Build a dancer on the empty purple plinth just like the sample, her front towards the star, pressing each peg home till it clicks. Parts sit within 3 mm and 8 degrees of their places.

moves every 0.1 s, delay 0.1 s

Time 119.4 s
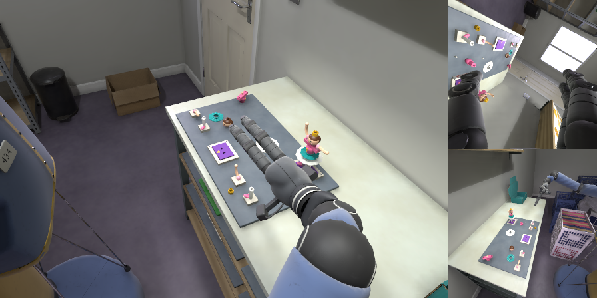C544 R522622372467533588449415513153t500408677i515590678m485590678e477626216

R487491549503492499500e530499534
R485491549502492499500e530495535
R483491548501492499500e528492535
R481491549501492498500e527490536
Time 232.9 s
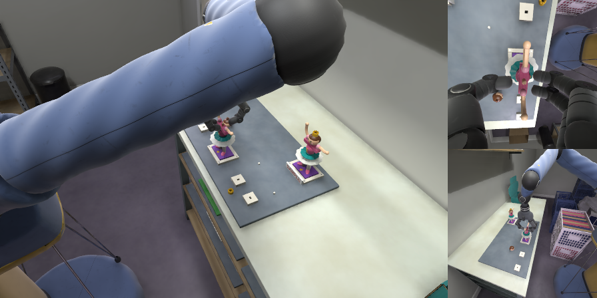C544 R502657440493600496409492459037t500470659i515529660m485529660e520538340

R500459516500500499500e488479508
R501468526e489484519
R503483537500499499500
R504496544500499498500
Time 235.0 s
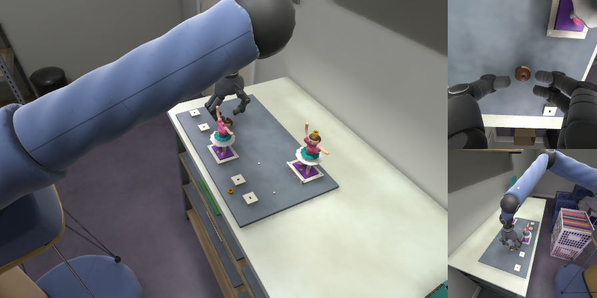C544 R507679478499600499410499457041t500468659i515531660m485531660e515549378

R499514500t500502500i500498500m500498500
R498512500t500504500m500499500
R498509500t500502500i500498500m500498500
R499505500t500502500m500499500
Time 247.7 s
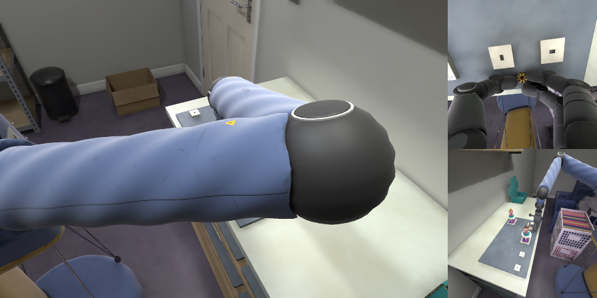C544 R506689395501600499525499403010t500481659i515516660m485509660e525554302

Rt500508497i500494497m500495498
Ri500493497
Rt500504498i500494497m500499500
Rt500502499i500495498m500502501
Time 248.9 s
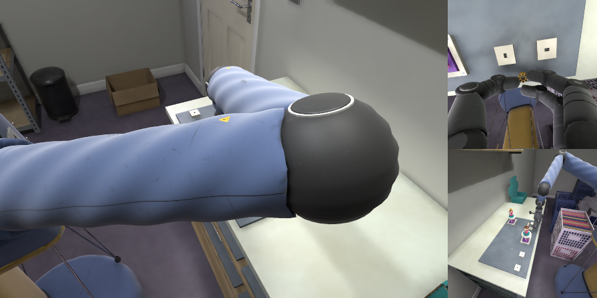C544 R506680396501600500522499402006t500484658i515516660m485508659e523549300

R496453516499525500500e492477508
R496454523499527500500t500503498i500494497m500499500e493477516
R495459530499528499500t500504498i500493497e494478526
R494465536498528499500t500505497m500498499e495479535
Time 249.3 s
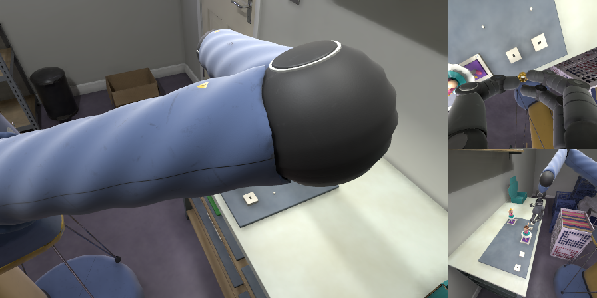C544 R505661402502600499488499401006t500484659i515516660m485508659e519538303

R493471541499528500500t500506497i500492497m500498499e496484540
R493477545499528500500i500492496m500498499e492479546
R493481546499528500500e488476548
R493483547499526500500t500507496i500490495m500498499e490483547
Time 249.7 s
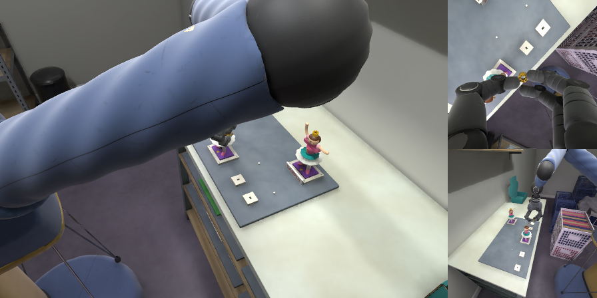C544 R503649419502600496448497414005t500484659i515516661m485506658e516529320

R493486543500520500500e494494540
R494490537500514500500e497499534
R496497526500507500500
R497502515500503500500t500506497i500491496m500500501
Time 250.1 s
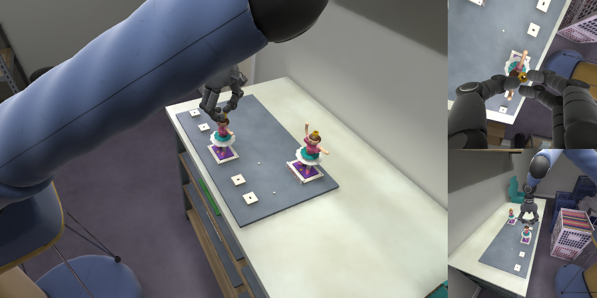C544 R501643437500600494425496434004t500484659i515516661m485504657e512523339

R497503506t500505498m500501501
R498500502501500499500t500503499i500493497m500503502
hold
hold
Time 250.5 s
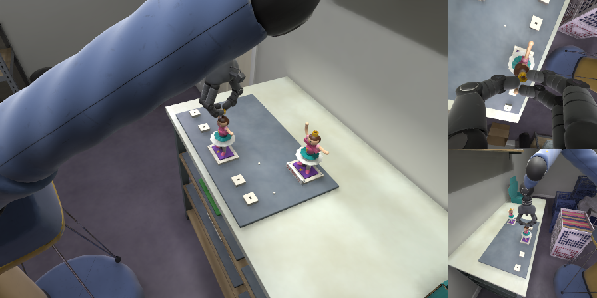C544 R501645441500600494423496437004t500484659i515516661m485505658e512524343

R499500500501500499500
R499502500502500499500
R499503500
R499503500
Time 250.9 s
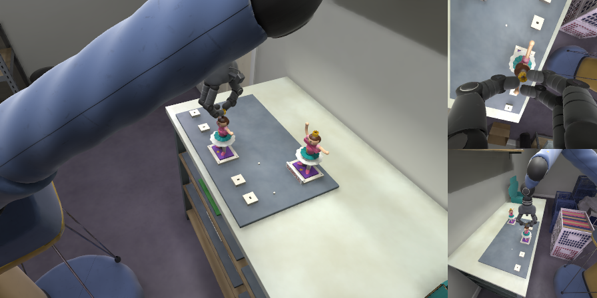C544 R501645441502600496423498436005t500484659i515516661m485507659e513524342

R499503500
R498502500500500499500
R498501500
R498501501
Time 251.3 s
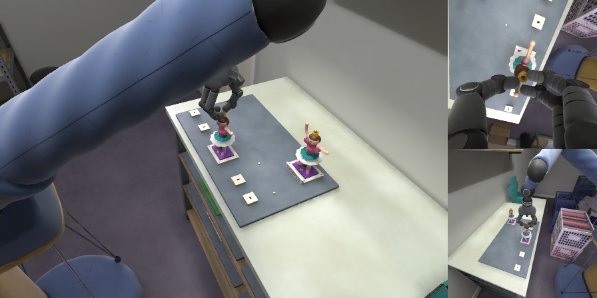C544 R501647441502600496423499436005t500484659i515516661m485507659e513525342

hold
hold
R499499500
hold
hold
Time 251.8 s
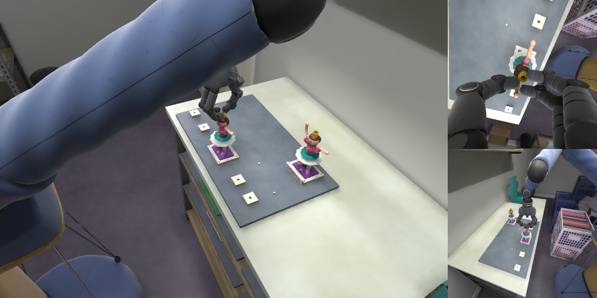C544 R501647441502600496423499436005t500484659i515516661m485507659e513526342

R498500500
R498501500
R499502500
R499502500
R499502500
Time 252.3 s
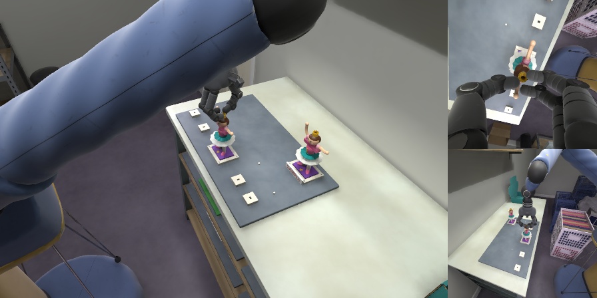C544 R501648441502600496423499436005t500484659i515516661m485507659e514526342

R498502500
R498502500t500504498i500493497m500499500
R498502501t500505497m500499499
Rt500506497i500492496m500498499
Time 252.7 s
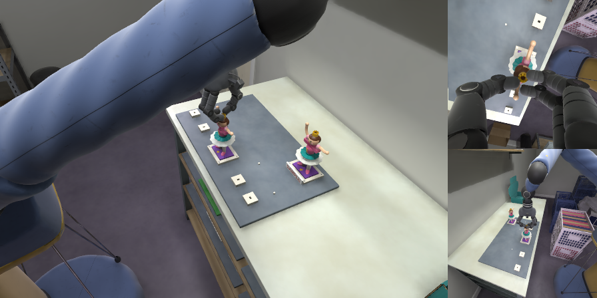C544 R501649441502600496423499436005t500484659i515516661m485507659e514527342

R499501500i500491496
Rt500507497m500498499
Ri500490496
Rt500509495i500489495m500497498
R498500501t500515491i500484492m500493496
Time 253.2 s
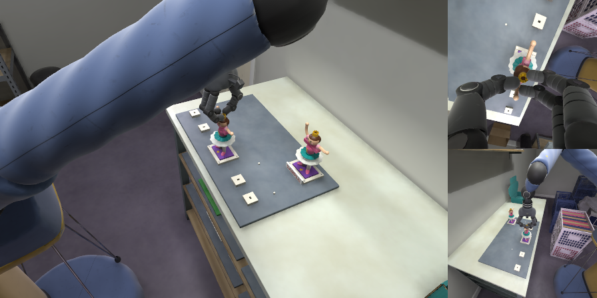C544 R501649441502600496423499436004t500484659i515516661m485504658e514527343

R498499501t500513492i500486493
Rt500504498i500495498m500500501
Rt500498500i500500499m500505503
Rt500497500i500502500m500507502
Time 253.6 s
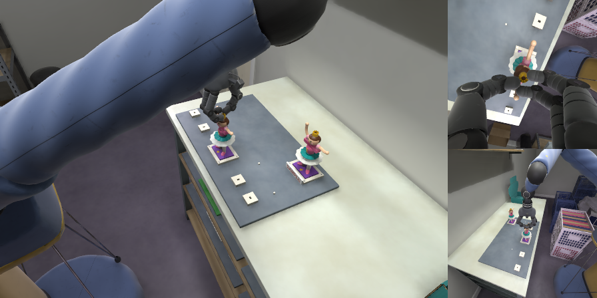C544 R501649441502600496423499436001t500485659i515517661m485500656e514527343

Rt500495500i500503500m500507501
Rt500495500i500504500m500506500
Rt500493500i500507500m500515502
Rt500496500i500503500
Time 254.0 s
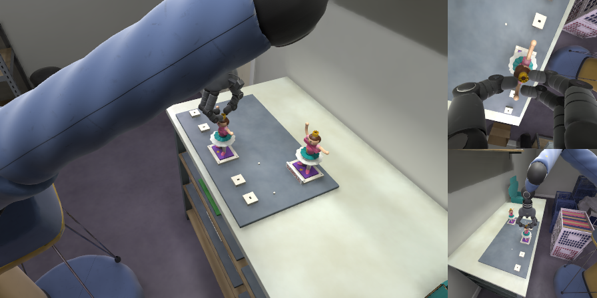C544 R501649441502600496423499436013t500479659i515520661m485509657e514527343

Rm500511502
hold
hold
hold
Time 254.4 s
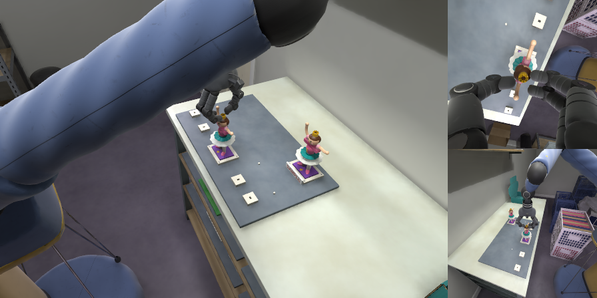C544 R501649441502600496423499436024t500476659i515523661m485522660e514527343

R499498500
R498494500
R498490500t500497500i500503500m500504501
R497485500t500488500i500512499m500513500
R497480499t500485506i500520511m500520512e494490496
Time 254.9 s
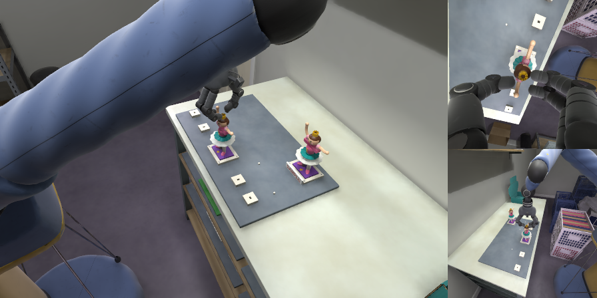C544 R501647441502600496423499436027t500474659i515524661m485524660e514526342

R495474498t500482515i500514514m500515514e492486494
R492471497t500487515e491484493
R489469495i500505506m500505506e483473493
R485470494e480470492
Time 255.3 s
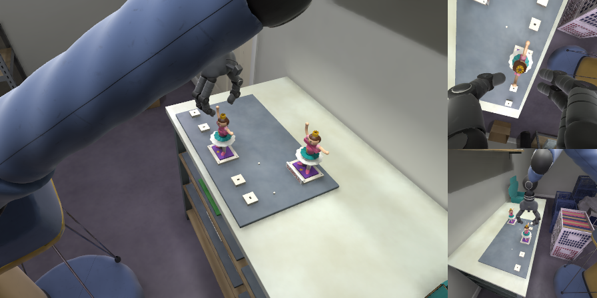C544 R499636440502600496423500436065t500454674i515541674m485542674e510520339

R481471492m500503502e485477490
R478475490i500501501e491486489
R478480489e494491489
R479486490e495494491
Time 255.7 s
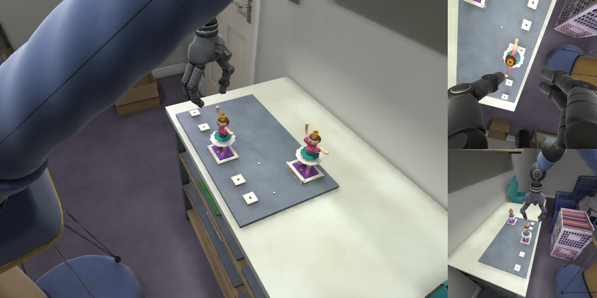C544 R491625436503600496423500436070t500453676i515546676m485546676e503509335

R483490493
R488493496
R493496499
R497499500
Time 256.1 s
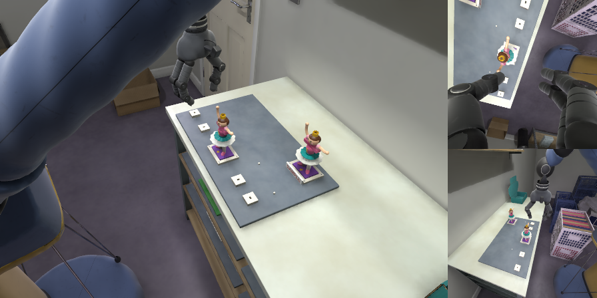C544 R485622433503600496423500436070t500453675i515546677m485546677e501506332

hold
hold
hold
hold
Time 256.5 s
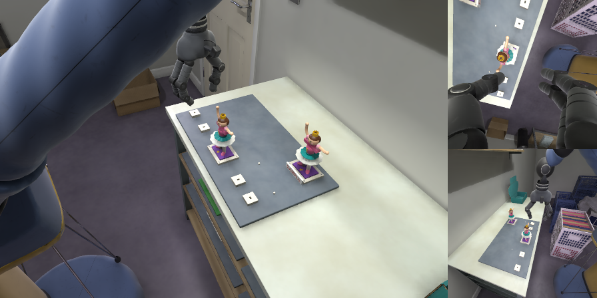C544 R485622433502600496423499436070t500453675i515546677m485546677e501506332

hold
hold
hold
hold
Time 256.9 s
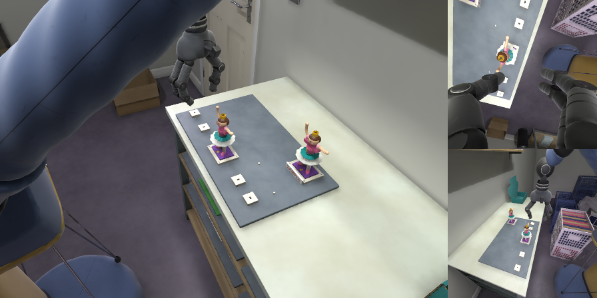C544 R485622433502600496423499436070t500453675i515546677m485546677e501506332

hold
hold
hold
hold
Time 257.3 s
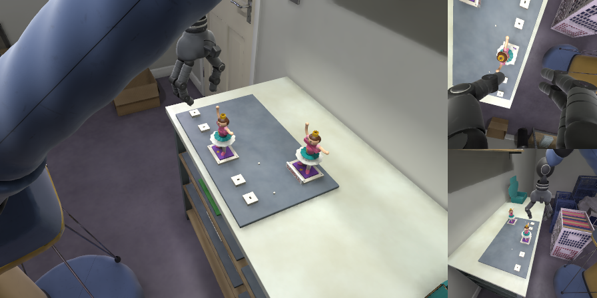C544 R485622433502600496423499436070t500453675i515546677m485546677e501506332

done
